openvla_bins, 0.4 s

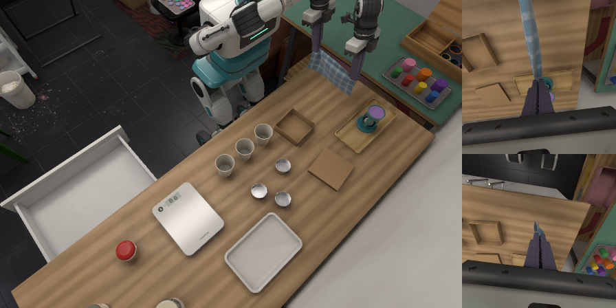R 339 -422 1148, 16 60 78, 75 -59 30, 2. L 466 -294 1086, 16 61 78, 74 -59 31, 2. Base. Camera 1932, 1 -45 -90

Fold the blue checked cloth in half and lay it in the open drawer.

128 128 128 127 128 128 2 128 128 128 128 128 128 0 128 128 128
